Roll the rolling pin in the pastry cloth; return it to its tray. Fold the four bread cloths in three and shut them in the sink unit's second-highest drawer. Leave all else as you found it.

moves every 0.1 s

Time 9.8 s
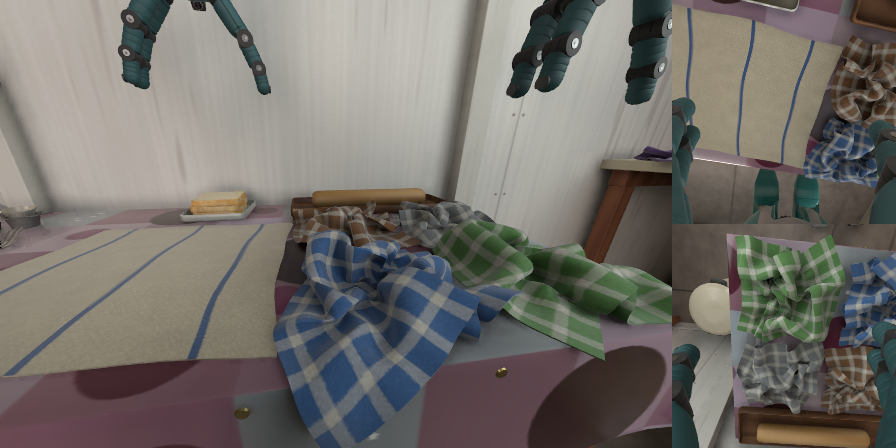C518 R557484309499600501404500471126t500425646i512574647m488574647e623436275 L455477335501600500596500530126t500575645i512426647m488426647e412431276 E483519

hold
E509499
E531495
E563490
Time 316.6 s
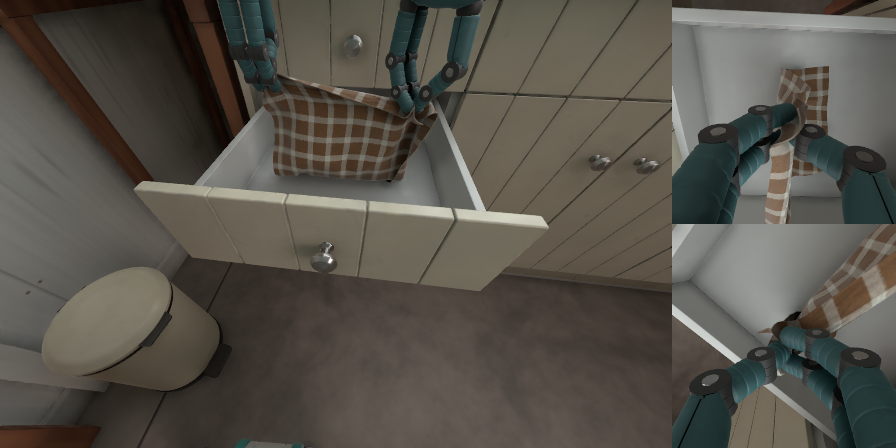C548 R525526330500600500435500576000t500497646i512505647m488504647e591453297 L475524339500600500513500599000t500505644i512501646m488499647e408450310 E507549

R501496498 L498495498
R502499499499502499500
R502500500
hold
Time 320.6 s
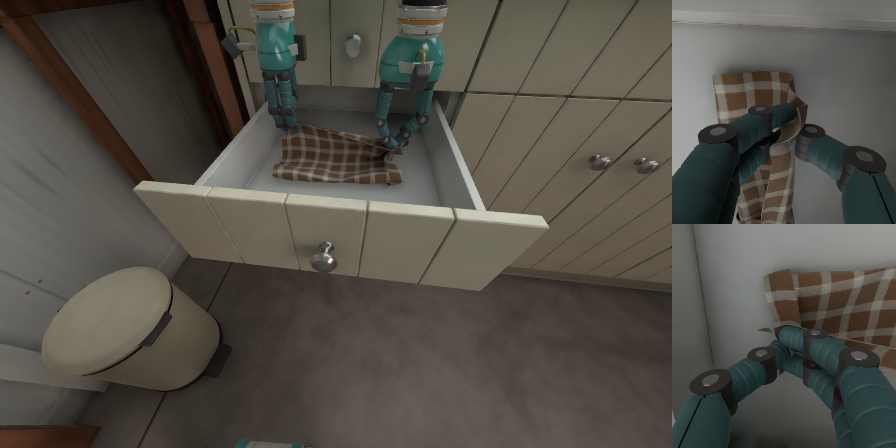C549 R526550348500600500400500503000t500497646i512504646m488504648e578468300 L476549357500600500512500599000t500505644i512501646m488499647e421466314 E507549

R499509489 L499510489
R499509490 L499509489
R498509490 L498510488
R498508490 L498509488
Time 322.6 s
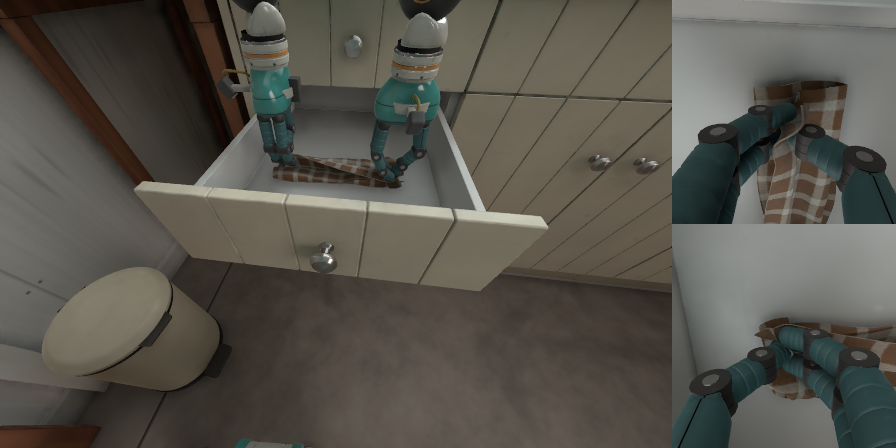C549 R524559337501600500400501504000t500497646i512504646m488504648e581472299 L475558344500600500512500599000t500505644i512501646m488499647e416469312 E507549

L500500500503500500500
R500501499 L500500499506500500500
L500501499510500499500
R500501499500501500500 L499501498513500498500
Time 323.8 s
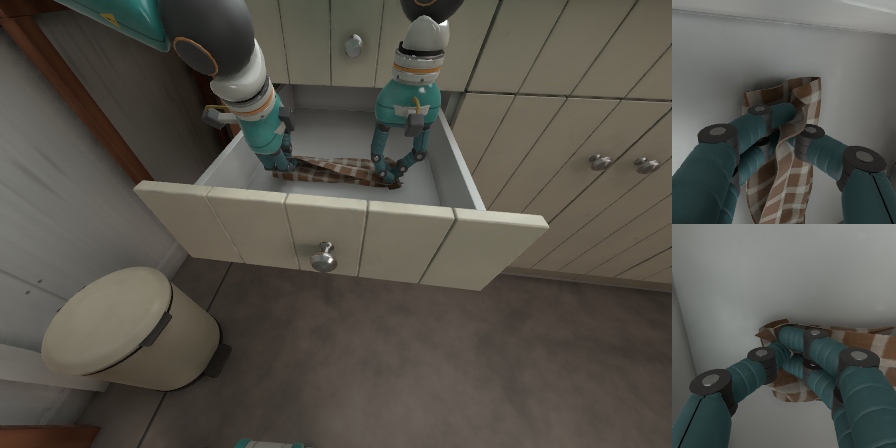C549 R524559337500600500400500507000t500497646i512504646m488504648e582473298 L475559344505587549510450586000t500505644i512501646m488499647e407473308 E507549

hold
L501500500502501500500
hold
L500501500500500500500
Rt500532477i500475485m500473483 Lt500471480i500524484m500526483
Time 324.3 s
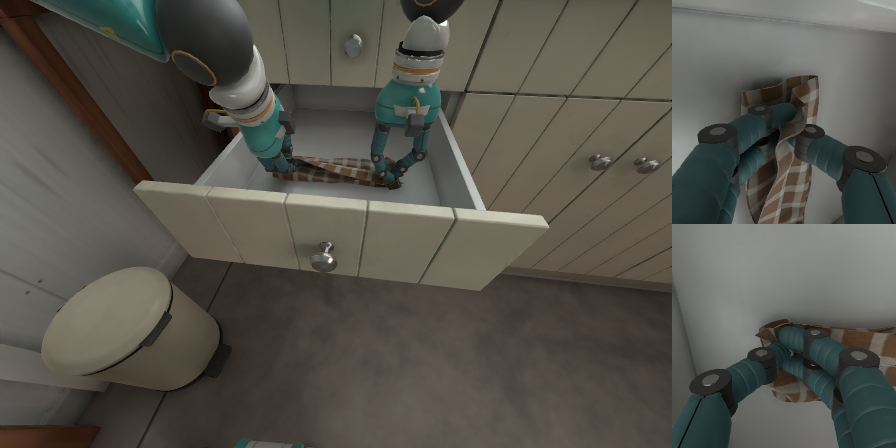C549 R524559337500600500400500507000t500497646i512504646m488504648e582473298 L475559344506585553510447584000t500505644i512501646m488499647e406474308 E507549

Rt500522485i500484491m500482489 L500500500t500480487i500515489m500517489
R501500500t500500496i500502497m500501496 L499499499t500498497i500497497m500499497
Rt500483500i500515500m500515499 Lt500512501i500484500m500486499
R502500500t500480501i500518501m500517500 L500499499t500515503i500483501m500484500
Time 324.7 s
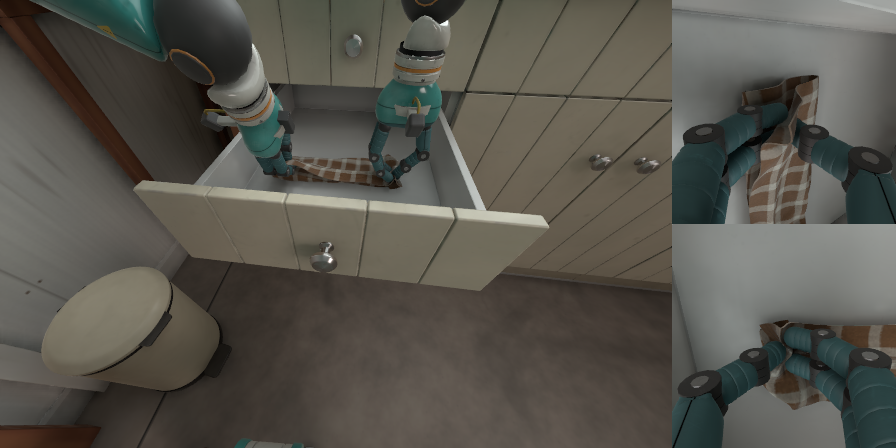C549 R524559337500600500400500507006t500489644i512512645m488511646e582473298 L475559344506585553510447584001t500510643i512492645m488492646e406474308 E507549

Rt500482502i500516502m500516501 L500499499t500515503i500484501m500486500
R502500500t500492501i500507501m500507501 L500499499499500499500t500506502i500493501m500493501
R502500499t500499500i500501500m500502500 L500499499t500501500i500498500m500499500
R502500499499501500500m500499500 L499499499i500501500
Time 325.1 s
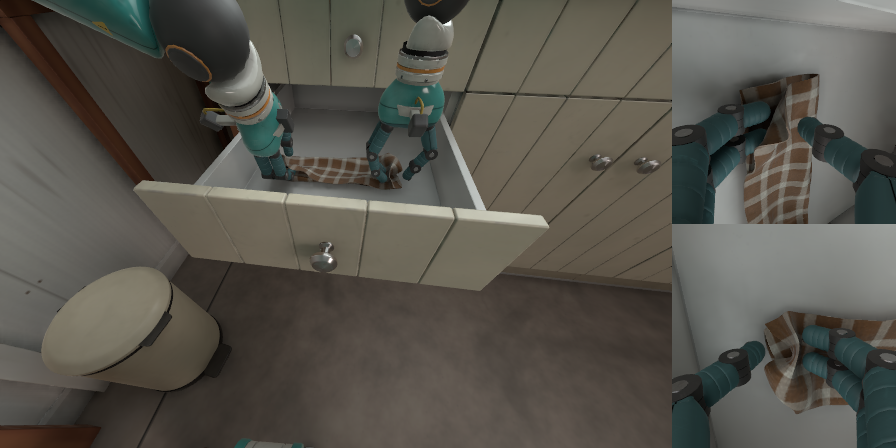C549 R525559337500600500400500507028t500477646i512522647m488522647e583473298 L475558343507585552510448585020t500519646i512482647m488482646e406474307 E507549

L499499499m500501500
Li500501500
R500500500
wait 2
R500499500 L500500499497500501500
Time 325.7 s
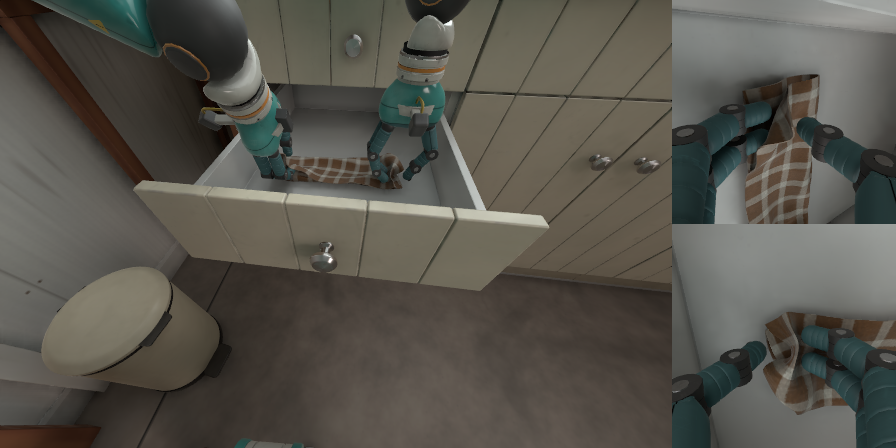C549 R526559337500600499400500507026t500478646i512521647m488521647e583473298 L475558343506585551510448585019t500518645i512483646m488483646e405474307 E507549

R500497500e499494501 L500500498493500501500e504491504
R501495501501500499500 L500499497489500502500
R501493501 L499499495486500503500
R501492500500499500500 L499500494484500503500
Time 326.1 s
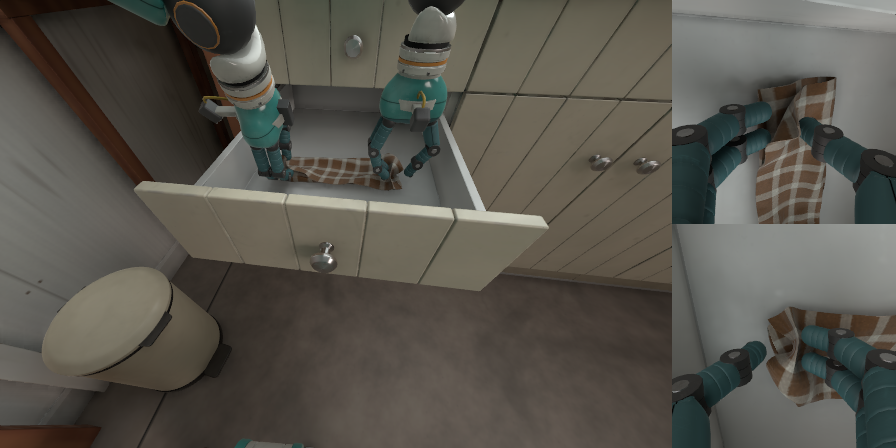C549 R526557337500600500400500507026t500478646i512521647m488521647e583471298 L474559341504593535511464593019t500518645i512483646m488483646e407470309 E507549

R500491500500499500500 L499500493483500502500
R500490499500499500500 L499500489484500502500
R500488499500498500500 L499500485485500502500
R500486499500497500500 L499498484486500502500
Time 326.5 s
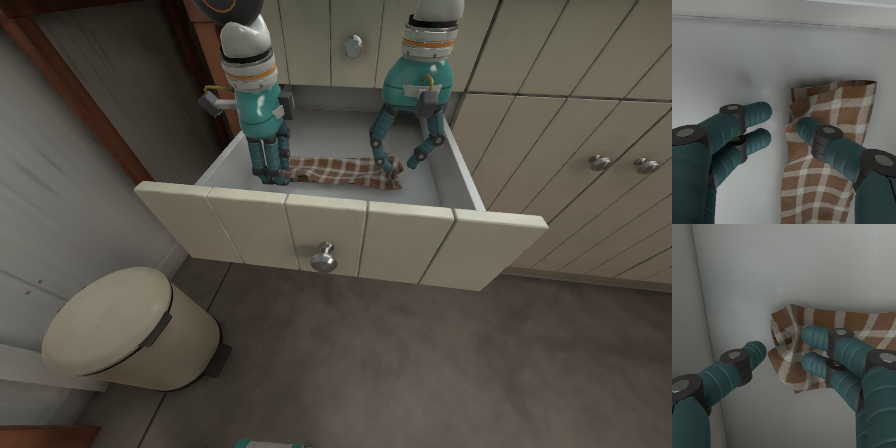C549 R526552336500600500400500504026t500478646i512521647m488521647e585468298 L474559335501599512512488599019t500518645i512483646m488483646e409467310 E507549

R500485498500496500500 L499497485487500501500e503494502
R500484497500492500500 L498492488491500501500
R501484496500488500500 L498487492495500501500
R501483495500485500500 L499483494
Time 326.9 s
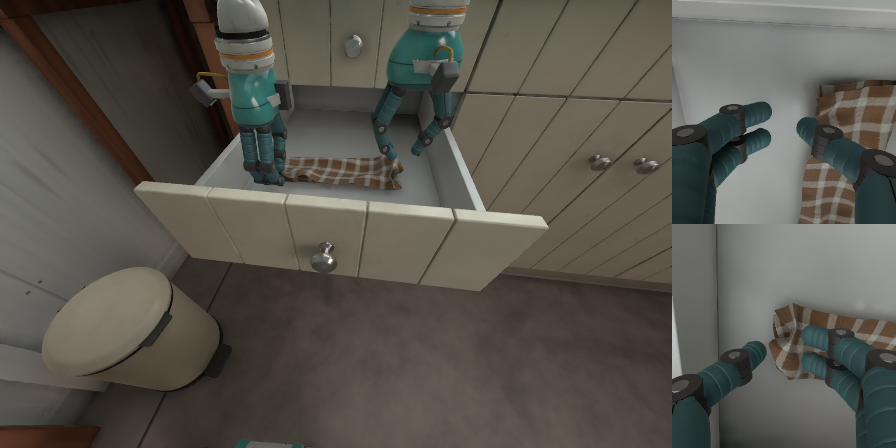C549 R526545335500600501400500490026t500478646i512521647m488521647e587464298 L473554330500600501512499599019t500518645i512483646m488483646e409464311 E507549

R502483495500484500500 L499480495499500500500
R501483495499483500500 L499479496
R501483495499483500500 L499480496
R502483494500483500500 L499480497
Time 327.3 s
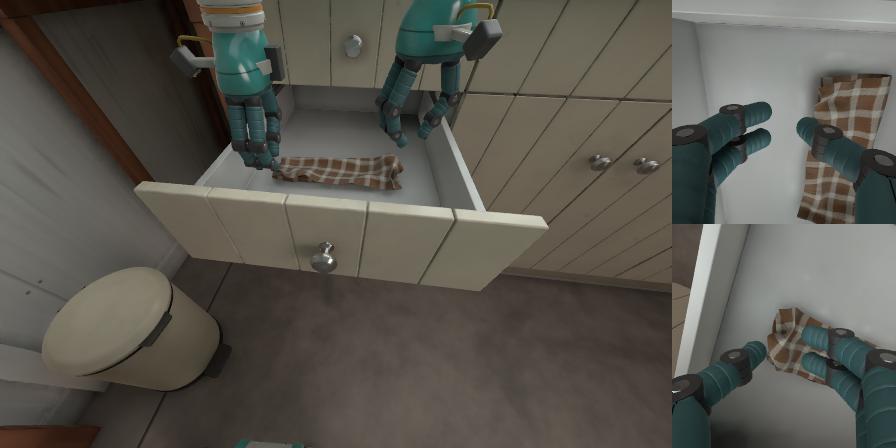C549 R527538332500600500406500465026t500478646i512521647m488521647e589460297 L473545328500600500512500599019t500518645i512483646m488483646e407459310 E507549

R503484493500483500500 L499479498
R504484492500483500500e507487497 L498477499
R504484491500483500500e507486497 L497477500
R505484491499483500500 L498477500
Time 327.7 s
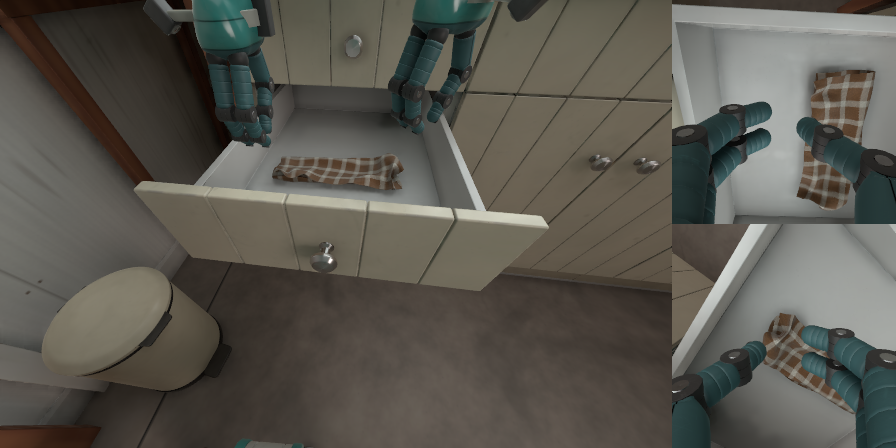C549 R529530329500600501419501442026t500478646i512521647m488521647e593454296 L472535327500600500512500599019t500518645i512483646m488483646e404454309 E507549

R505485491499483500500 L498478500
R504484491500483500500 L498478501
R504486491500484500500 L498479501e497485497
R503488494500487500500 L498483500
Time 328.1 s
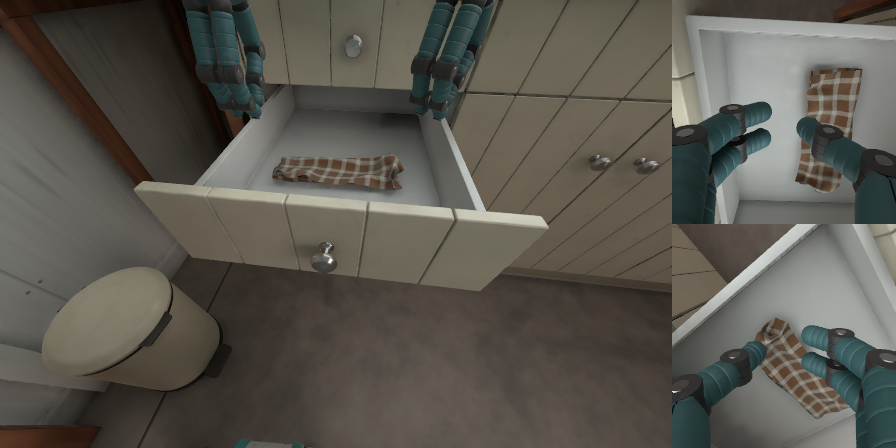C549 R530525325500600501434501425026t500478646i512521647m488521647e597450294 L471527327500600500512500599019t500518645i512483646m488483646e402448308 E507549

R502492496500491500500 L499489500
L499495500
hold
R500500500
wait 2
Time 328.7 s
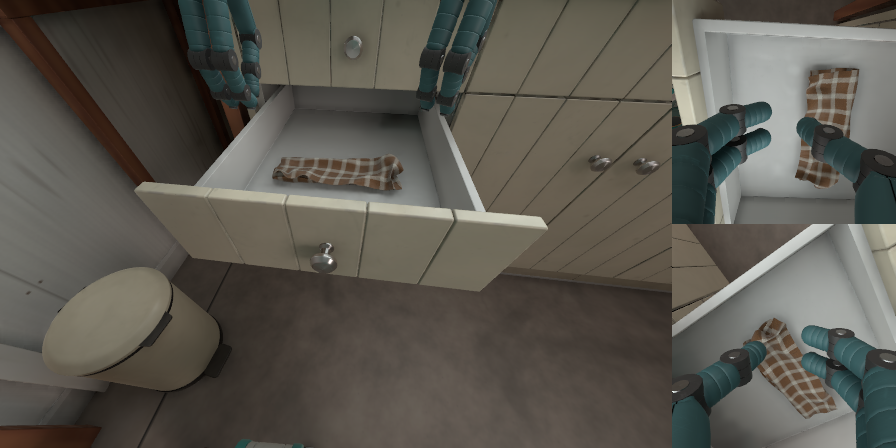C549 R531523324500600501440501420026t500478646i512521647m488521647e598449293 L471524327500600500512500599019t500518645i512483646m488483646e402447307 E507549

hold
hold
L501501501
hold
L500500500
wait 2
R498503503502497499500t500505500i500495500m500495500 L501503503502500500500t500498500i500502500m500501500
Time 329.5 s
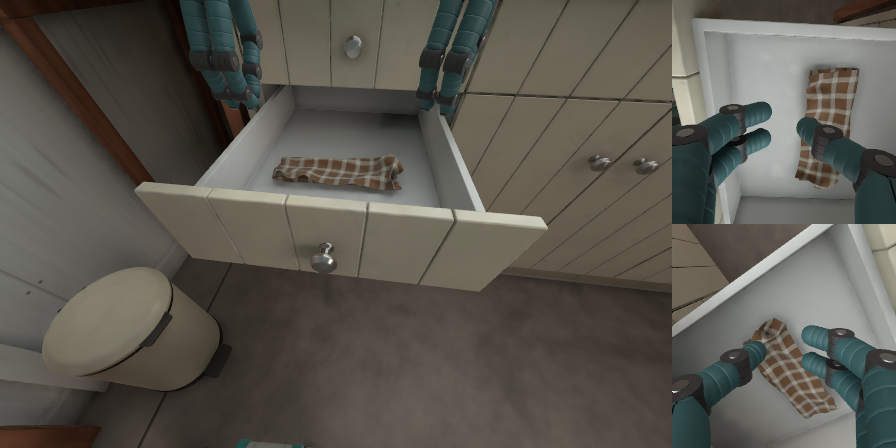C549 R531523324500600501440501420026t500478646i512521647m488521647e598449293 L471524327500600500512500599019t500518645i512483646m488483646e402447307 E507549

R496507507504495498500 L503507507505500500500t500488495i500509497m500509497
R493512511507492497500t500505500i500495500m500495500 L506512511508500499500t500497499i500502499m500502499
R491516514510489496500t500503499i500498499m500498499 L507515515511500498500t500488495i500510496m500510496
R490517516512488496500t500512495i500491497m500491497 L508518516512500498500t500504503i500498502m500499502
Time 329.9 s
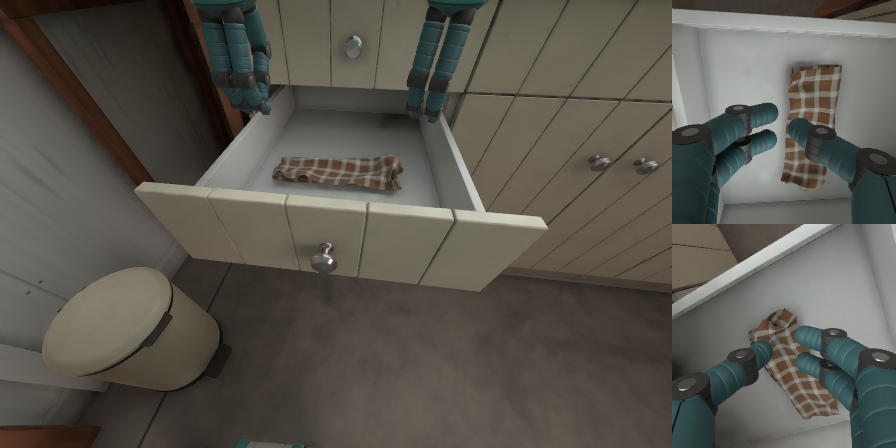C549 R528528329504599511450512414016t500483645i512516646m488516646e593452296 L473529333501599512512488599006t500511643i512488645m488488644e404449308 E507549

R490518517512488496500t500503499i500498499m500498499 L508518517512500499500t500497500i500503500m500503500
R491518517512487495500t500509497i500493498m500493498 L508518517513500499500t500506503i500496502m500496502
R491518517512487495500t500495503i500502502m500502502 L508518517513500498500i500497501m500497501
R490518516512488495500t500502500i500498500m500498500 L508517517513500498500
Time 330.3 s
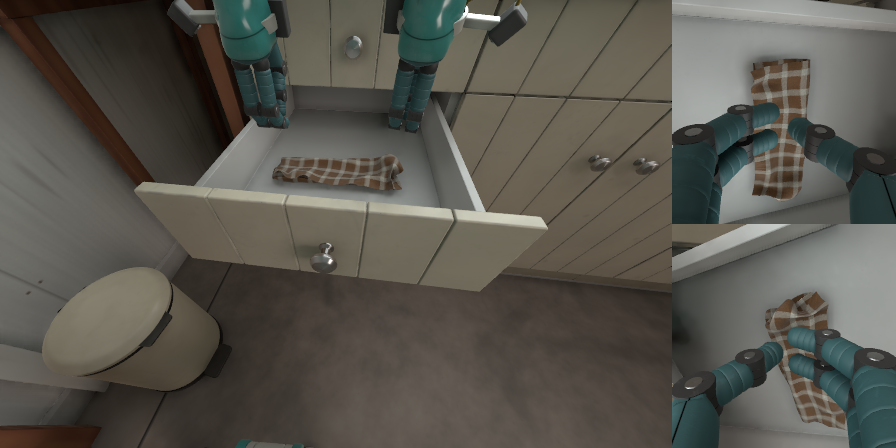C549 R524536337507595530468531410003t500491643i512511645m488511645e587456298 L477537341503595530512470595008t500513645i512488646m488488646e407455310 E507549

R490519516512488496500t500494503i500503502m500503502 L508518517513500498500t500502501
R491519515511488496500t500496501 L508518516512501498500e508515503
R492518514511490496500t500496501e488510504 L507518514512501498500e507515503
R494518511510493497500 L505518511511500498500
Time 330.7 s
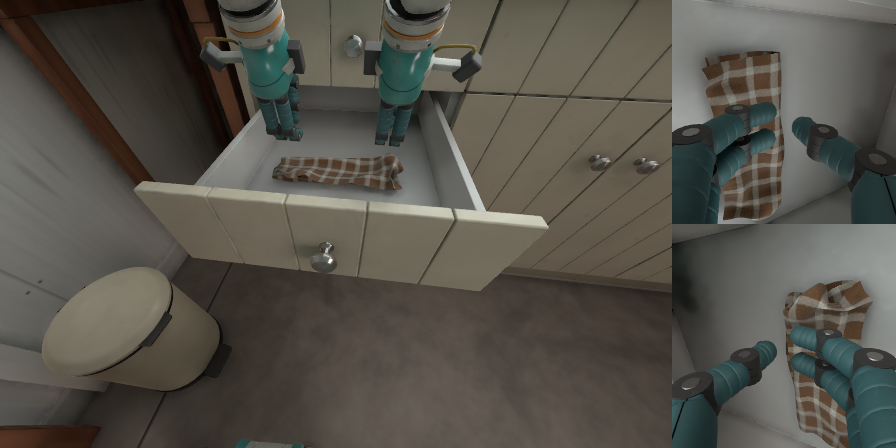C549 R520543344507588547486547413011t500485645i512513647m488513647e582460300 L480544348506588547511452587012t500515645i512486646m488486646e410462311 E507549

R497518507509496498500m500501500 L502519507509500498500
R499519505509498498500 L502519505509500499500
R500520504509499499500 L501520503509500499500
R501519503508500499500 L500519503508500499500
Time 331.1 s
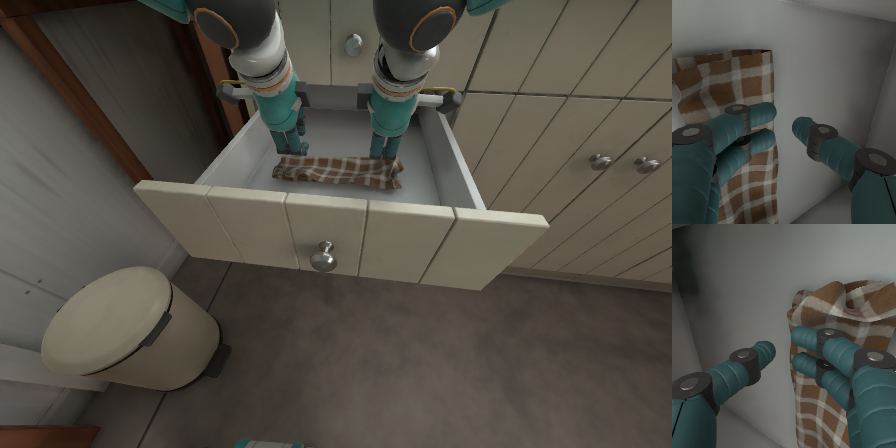C549 R519550347507582557491558419012t500485645i512513647m488514647e579467300 L481551351507582557510442581012t500515646i512486646m488486646e411471311 E507549

R501518503508500499500 L500518503507500499500e504517497
R500515502506500500500 L501514503506500499500e504513498
R500510501504500500500 L501510502505500499500e503510498
R500505500
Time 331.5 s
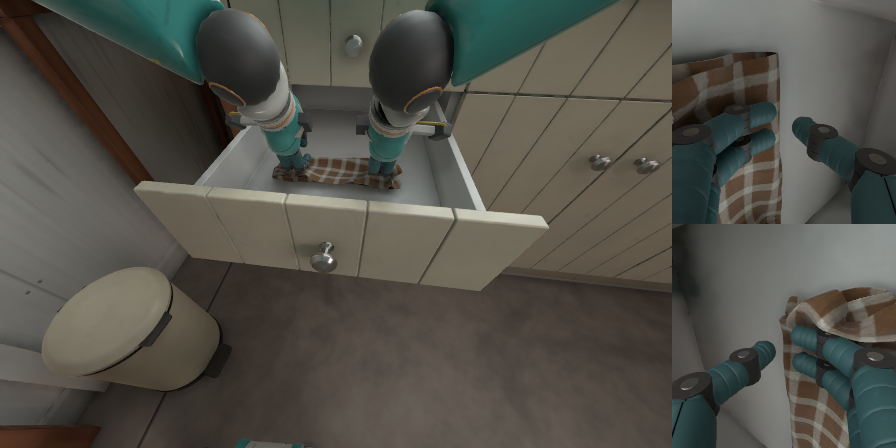C549 R520557348508576565491566425012t500485645i512513647m488514647e577474300 L481558353508575565509434575012t500515646i512486646m488486646e413477310 E507549

hold
Ri500501500
L500501500
Ri500502500
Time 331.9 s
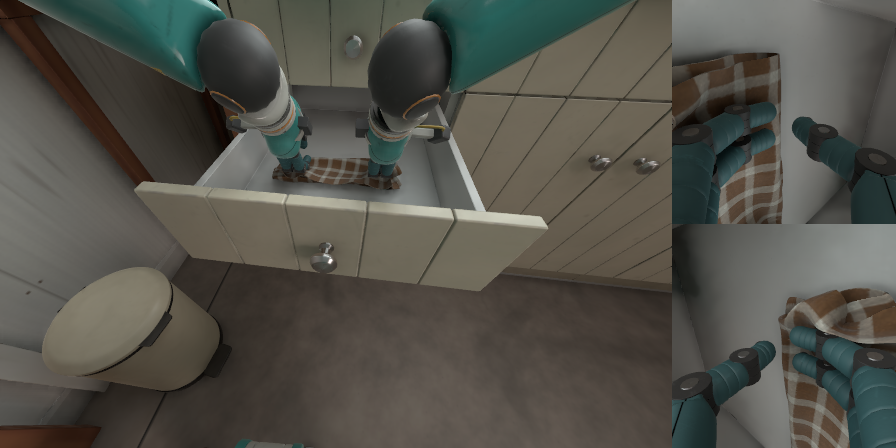C549 R519558348508575566491566426011t500485645i512513646m488514647e577474299 L481559353508574566509433574012t500515646i512486646m488486646e413478309 E507549

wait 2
R500501501i500503501 L500501500
hold
R500500500 L500501500
L500501500
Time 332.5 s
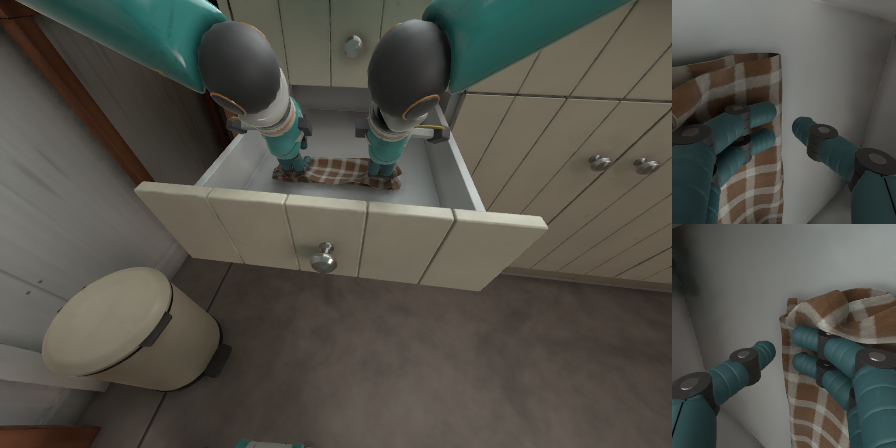C549 R520558349508575566491566426012t500485645i512514646m488514647e577474299 L481560353508574566509433574012t500515646i512486646m488486646e413478309 E507549

R500501500 L500501500
R500501500 L500501500
L500501500
L500501500
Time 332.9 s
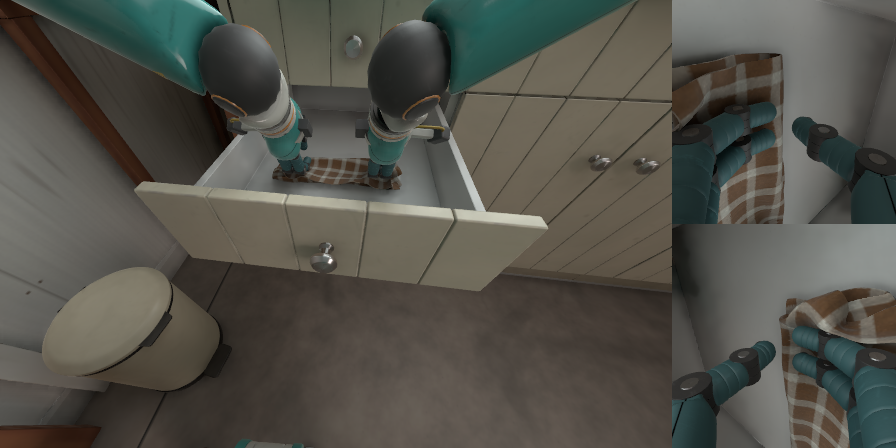C549 R520558349508575566491566426012t500485645i512514646m488514647e577475299 L481560353508574566509433574012t500515646i512486646m488486646e413478309 E507549

L500501500
Ri500501501 L500501500
L500501500
hold
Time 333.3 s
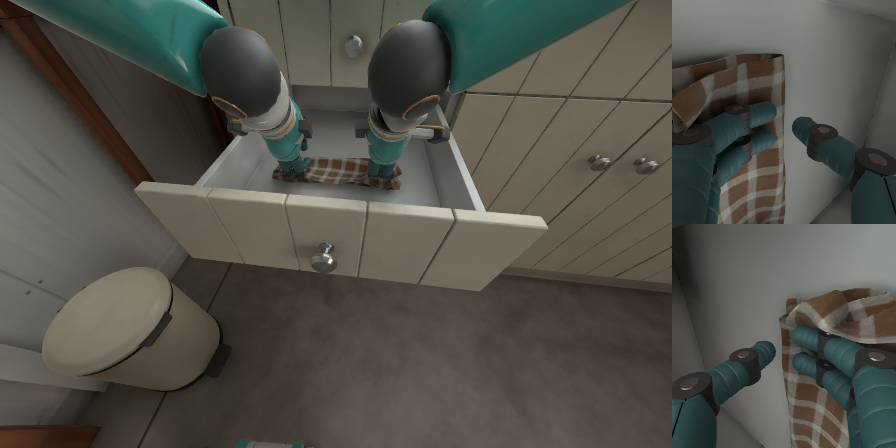C549 R520558349508575566491566426012t500485645i512514647m488514647e577475299 L481561353508574566509433574012t500515646i512486646m488486646e413479309 E507549

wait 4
L500501500
R500501500i500501500
L500501500
L500501500
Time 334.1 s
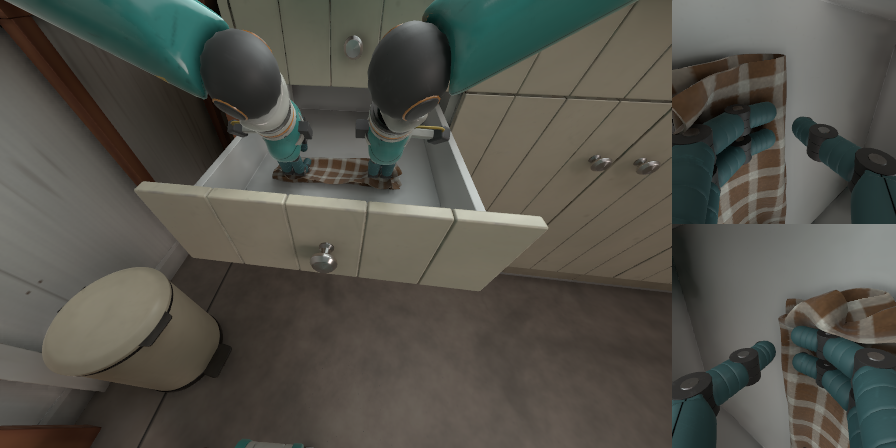C549 R520559349508575566491566426012t500485645i512514647m488514647e577475299 L481561353508574566509433574012t500515646i512486646m488486646e413479309 E507549

hold
L500501500
L500501500
L500501500
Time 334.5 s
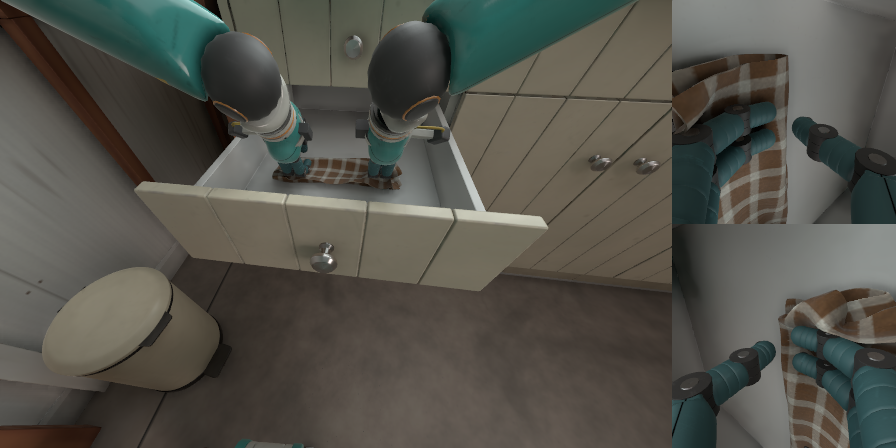C549 R520559349508575566491566426012t500485645i512513646m488514647e577475299 L481561353508574566509433574012t500515646i512486646m488486646e413479309 E507549

Ri500502501 L500501500
hold
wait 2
R500501500i500502500
R500503500
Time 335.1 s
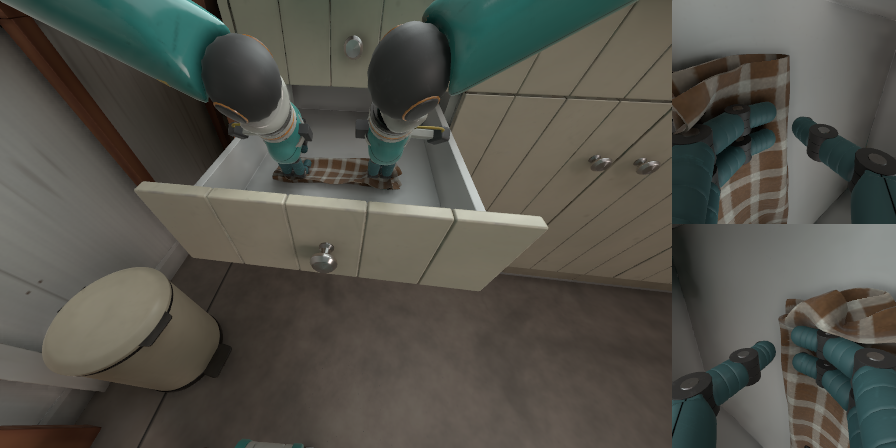C549 R519559349508575566491566426012t500485645i512513646m488514647e577475299 L481562352508574566509433574012t500515646i512486646m488486646e413479309 E507549

R500504500
R500500500i500503501
hold
Ri500504501
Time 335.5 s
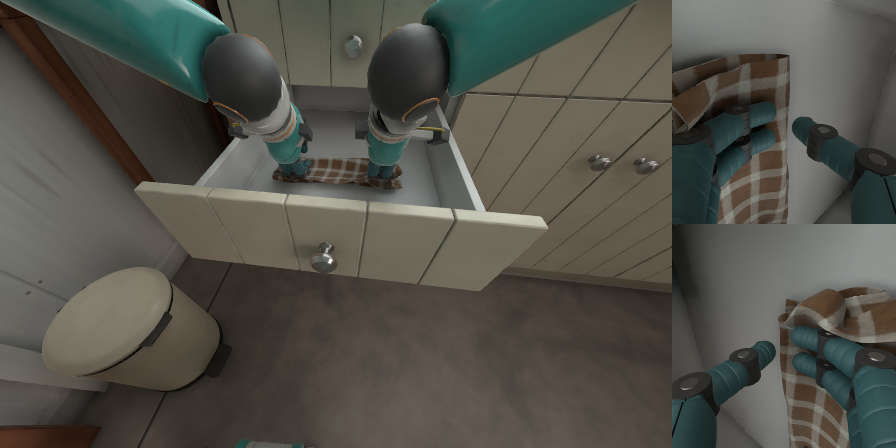C549 R519559348508575566491566426012t500485645i512515647m488514647e577475299 L481562353508574566509433574012t500515646i512486646m488486646e413479309 E507549

Ri500503501
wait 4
L500501500
Ri500501501 L500502500
L500502500
L500502500
L500500500
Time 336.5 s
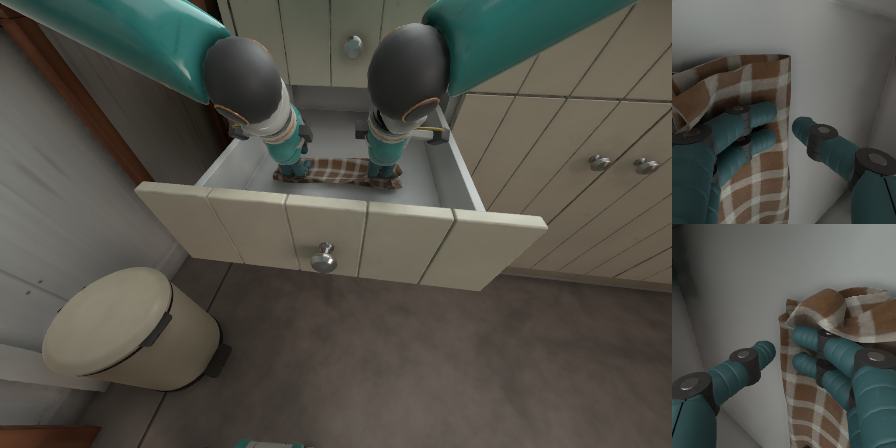C548 R520559349508575566491566426012t500485645i512514647m488514647e577475299 L481562352508574566509433574011t500515646i512487646m488486646e413480309 E507549

Lm500500501
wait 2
Ri500501500
hold
Li500499501
L500501500m500499500
R500501501 L500502501
R501501504 L501502504m500499499
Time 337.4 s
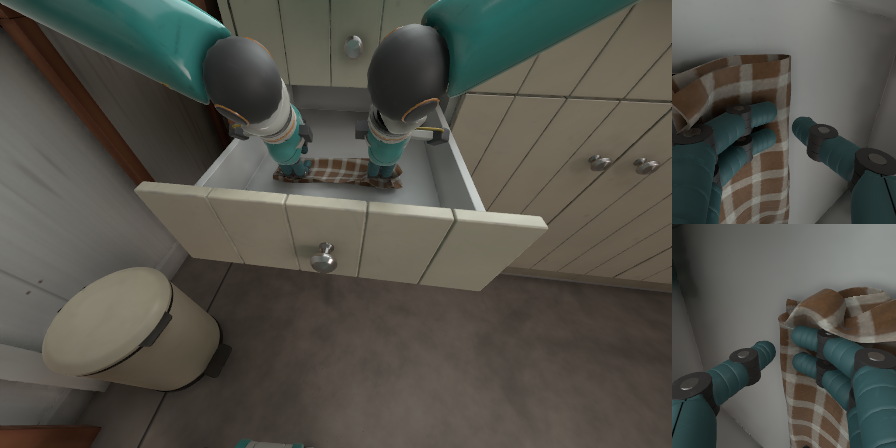C548 R520559349508575566491566426012t500485645i512514647m488514647e577475299 L481562353508574566509433574011t500515646i512487647m488487647e413480309 E507549

R501501508 L501501508
R501501512 L501501512
R501500513 L501501513
R502500512 L502500513i500498500m500498501
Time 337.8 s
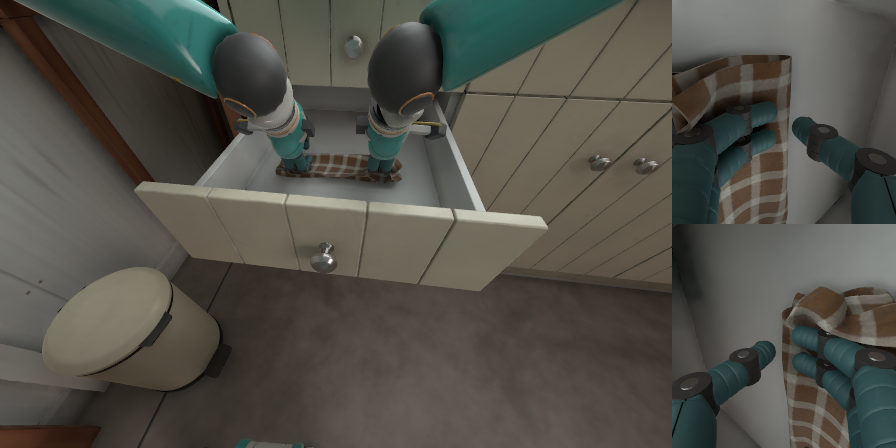C548 R520559354508575566491566426012t500485645i512514647m488514647e576475300 L481562357508575566509433574011t500515646i512487647m488487646e414480310 E507549

R502501511 L502501511
R501501507 L501501507
Lm500499501
hold
Ri500501500
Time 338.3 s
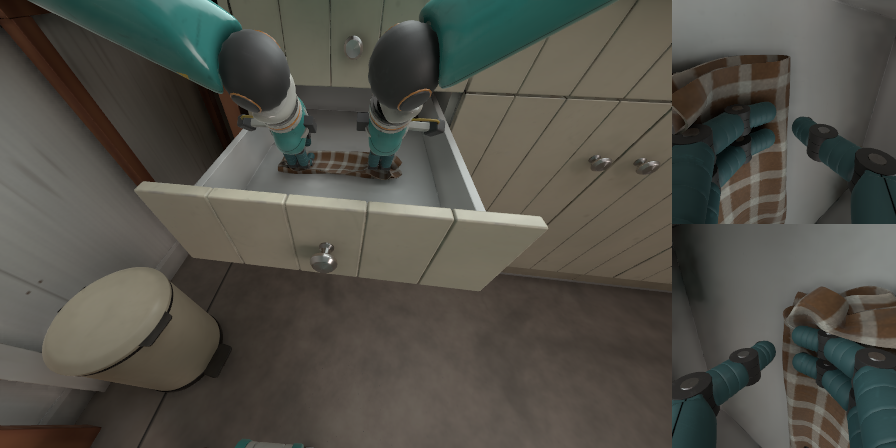C548 R520559356508575566491566426012t500485645i512514647m488514647e576475300 L482562360508575566509433574012t500515646i512486646m488486647e415479310 E507549

R500500502 L500501502
R501501507 L500501507
R502501512 L501501512
R502501515 L502501515i500499501
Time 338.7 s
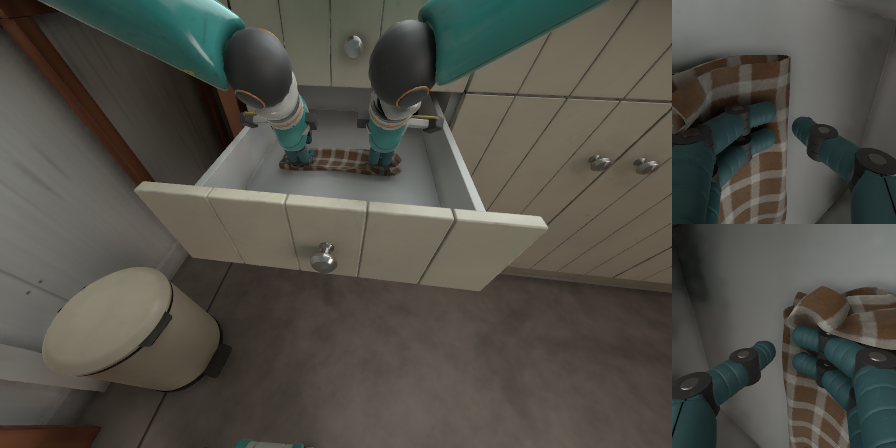C548 R521559360508575566491566426012t500485645i512514646m488514647e575475300 L482562363508575566509433574012t500515646i512486646m488486647e416479310 E507549

R502501517 L503501518
R502501518 L502501519
R503500519 L502501519
R502500519 L503501518
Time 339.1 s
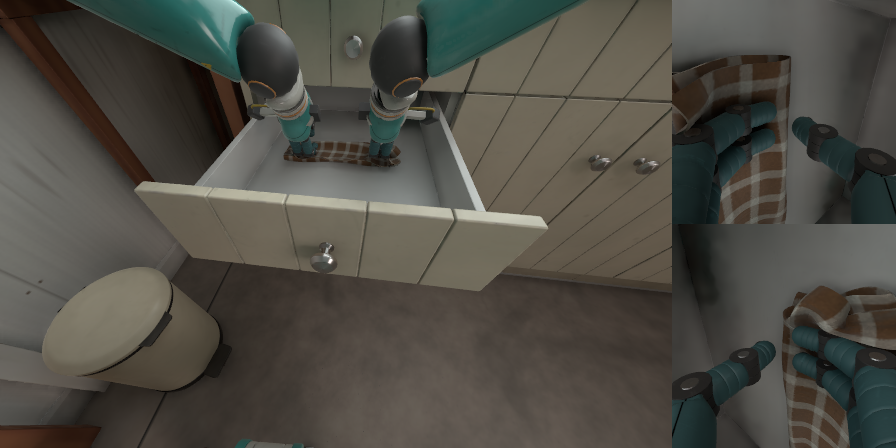C548 R522559368508575566491566426012t500485645i512514646m488514647e573475300 L483562371508575566509433574012t500515646i512486647m488486647e419479311 E507549

R502501518 L503500518
R502501518 L502500519m500499500
R503500518 L502501519
R502500517 L502501518i500499500
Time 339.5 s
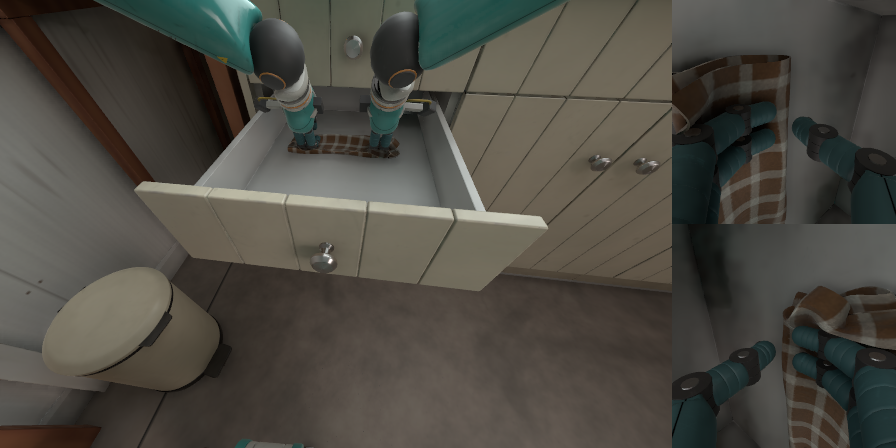C548 R523559375508575566491566426012t500485645i512514646m488514647e570476300 L484562379508575566509433574012t500515646i512486647m488486647e422480312 E507549

R502501516 L502500516
R502501514i500500501 L502500514
R502501511 L502500511
L501501506
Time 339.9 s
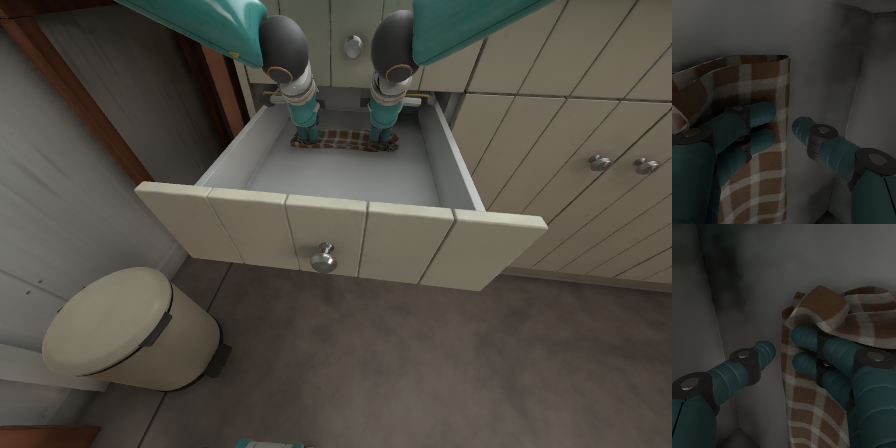C549 R524560381508575566491566426012t500485645i512514647m488514647e567477301 L485562385508575566509433574012t500515646i512486647m488486647e426480313 E507549

Ri500501500 Li500499500
R500500500
hold
L500500500
R500498499 L500498498
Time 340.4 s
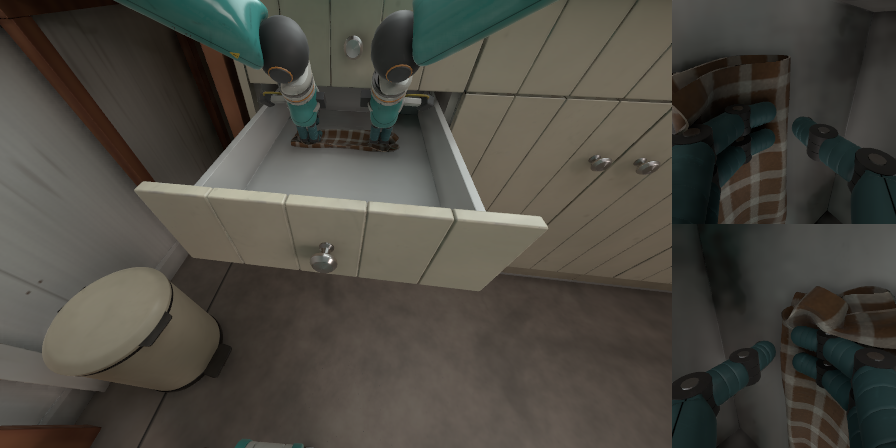C549 R523560381508575566491566426012t500485645i512514647m488514647e567477301 L485562385508575566509433574012t500515646i512486647m488486647e426480313 E507549

R499494496 L499495496
R499490491501500499500i500502500 L499490491501500500500
R498486486 L499486486i500501500m500501500
R498482482i500501500 L497483482
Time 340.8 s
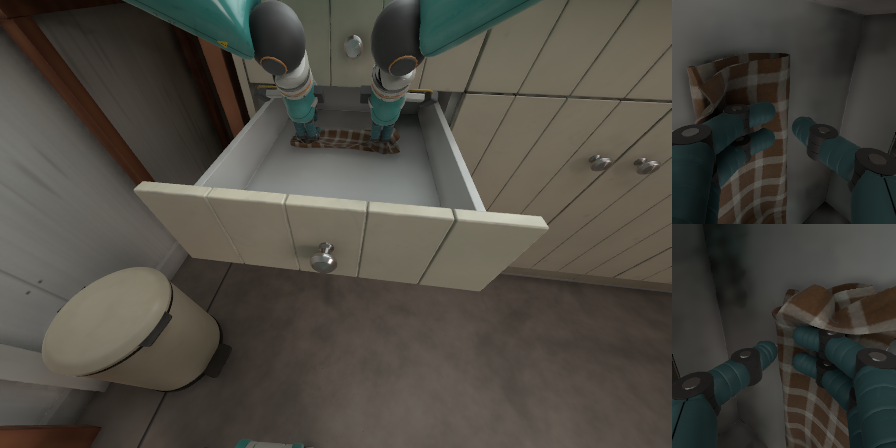C549 R523556376508574566492567426011t500486645i512515647m488514647e570474301 L484558381508574567509433574012t500515646i512485647m488486647e422478312 E507549

R497478480499501501500i500499500 L497481478499500500500e485485500
R497478475496501501500 L497479475497500500500e485481500
R496476472495500500500 L496477473494500501500e486479500
R496474470493500500500 L496474471493500501500e485477499
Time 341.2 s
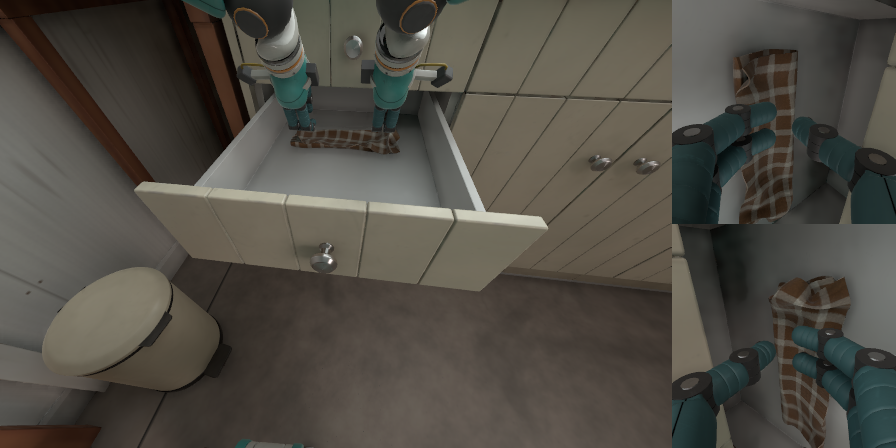C549 R521545364508578563491563423012t500485645i512514647m488514647e577466301 L483547368508578562510437577012t500515646i512486647m488486647e416470312 E507549

R496473470492500501500 L496472469492500501500e486476499
R498471471491500501500 L496471470491500502500e487476498
R500470471491500501500 L496470472491500502500e490475498
R505466474490500501500 L496465476490500501500
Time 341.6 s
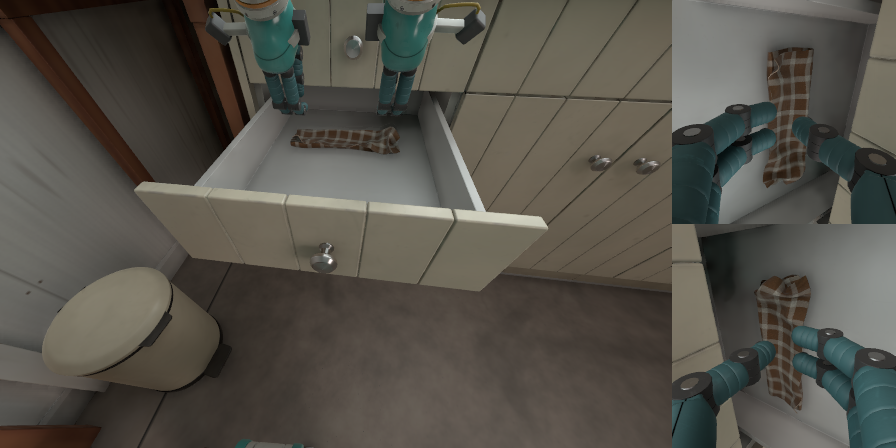C549 R521532351506585552490552415012t500485645i512514647m488514647e582455300 L481534355506585552511447584012t500515646i512486647m488486647e410460311 E507549

R510465477489501501500 L496463479489500502500
R513462480488501502500 L496460481489500502500
R514461480488500502500 L496460482488500502500
R514460480488500501500 L496459483488499502500e495472495
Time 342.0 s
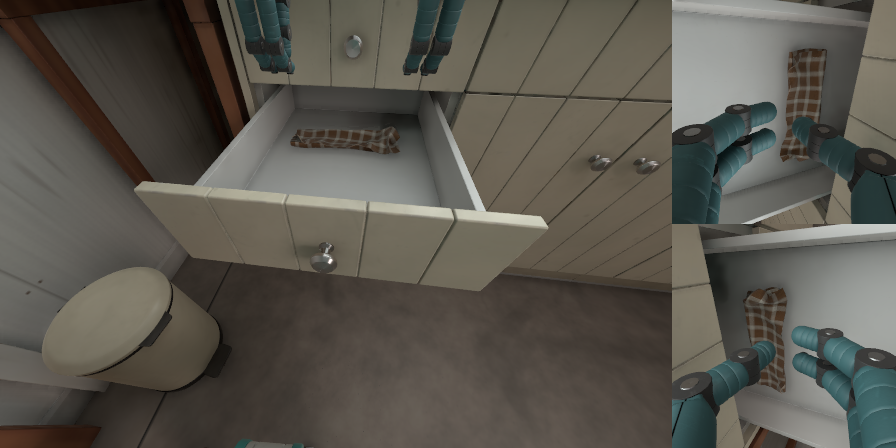C549 R527515341504593537489537408012t500485645i512514647m488514647e591443296 L479517346504593537512463592012t500515646i512486647m488486647e406448309 E507549

R515461480488500501500 L497459483488499502500e496474495
R515461480488500501500 L497459483488500501500e497477495
R515461480488501501500 L497460483488500501500
R515462480488501501500e514480485 L496460482489500502500
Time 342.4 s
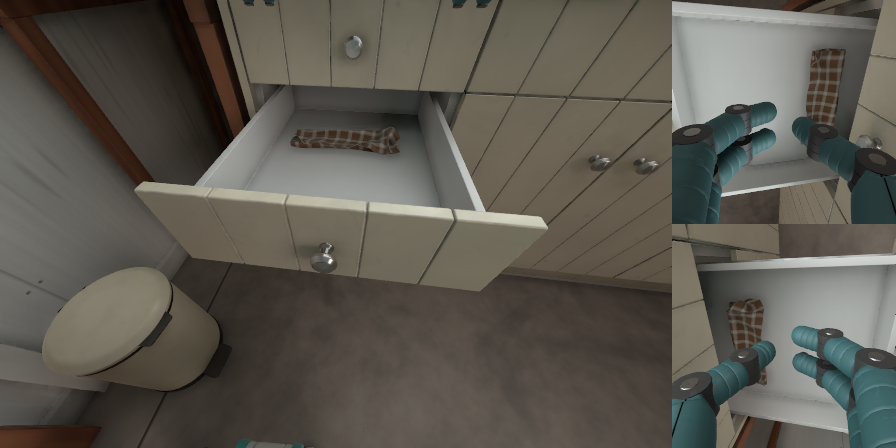C549 R532500332503598522488522403012t500485645i512514647m488514647e599434290 L478501339503597522512478597012t500515646i512486647m488486647e405438307 E507549

R515462481489500502500e512481485 L496460483489500502500
R514462481489500502500 L496460483488500502500
R513464481489500501500 L497463484489500502500
R511472486491500500500 L498471487492500501500
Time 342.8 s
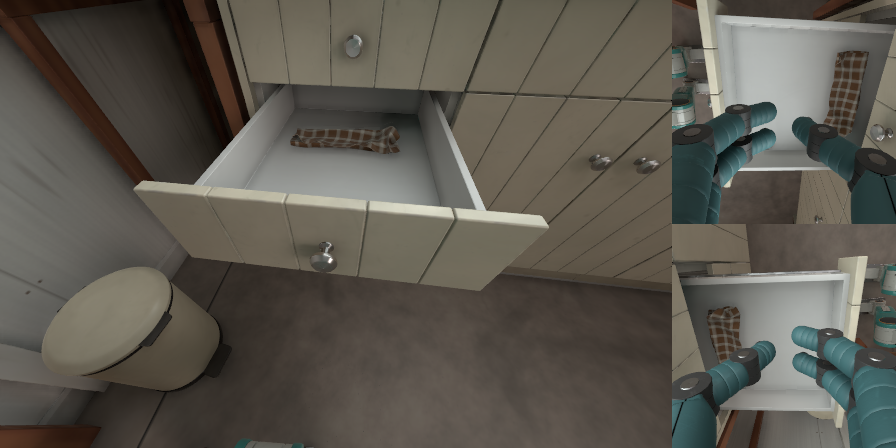C548 R539482322500600504488504401012t500485645i512514647m488514647e604426283 L476482330501600505513495599012t500515646i512486647m488486647e405430305 E507549

R507482491494500500500 L498481492494500501500
R503492496 L499491497
R501498499499501500500 L500498499
hold
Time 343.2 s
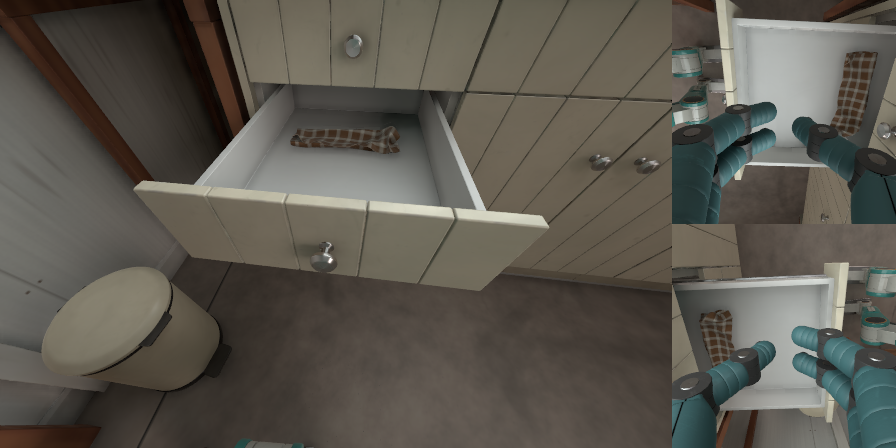C549 R541479320500600500488500401012t500485645i512514647m488514647e605425282 L476479328500600501513499599012t500515646i512486647m488486647e406428305 E507549

hold
hold
B500500504
B500500510
B500500518
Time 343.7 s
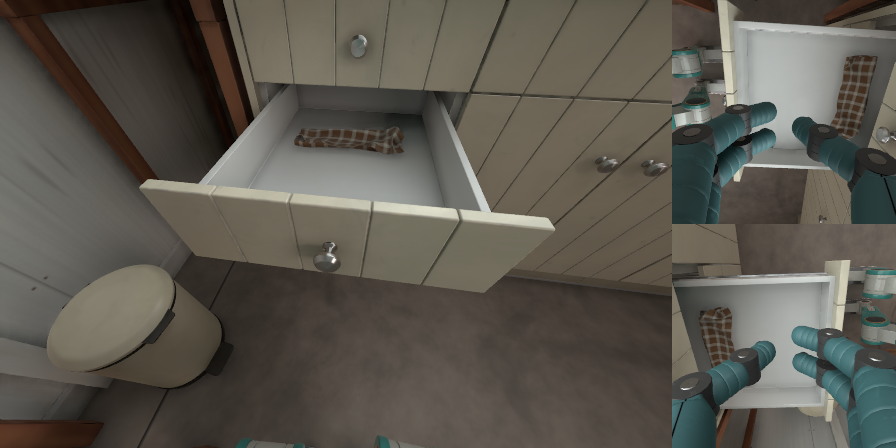C549 R541479320500600500488500401012t500485645i512514647m488514647e605425281 L476479328500600501513499599012t500515646i512486647m488486647e407429305 E507549

B500500524
B500500531
B500500537
B500500543
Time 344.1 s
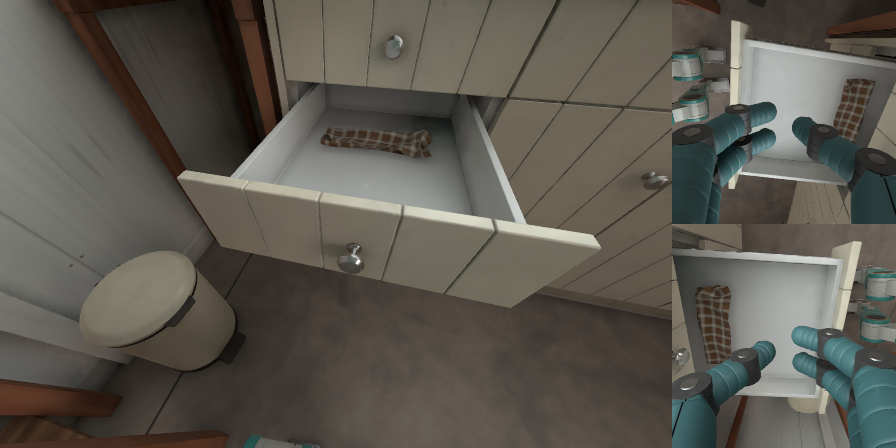C549 R541479320500600500488500401012t500485645i512514647m488514647e606425280 L476479328500600501513499599012t500515646i512486647m488486647e407429306 E507549

B500500549
B500500555
B500500560
B500500564
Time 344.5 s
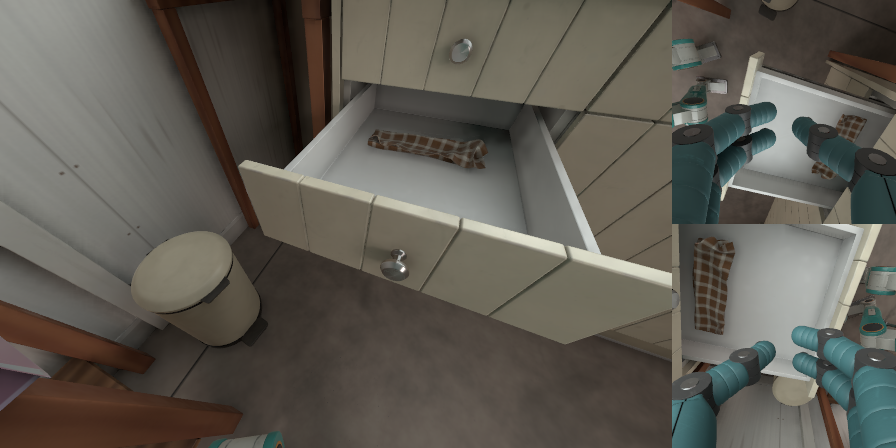C549 R541479320500600500488500401012t500485645i512514647m488514647e606425279 L476479328500600501513499599012t500515646i512486647m488486647e408429307 E507549

B500500568
B500500572
B500500576
B500501579
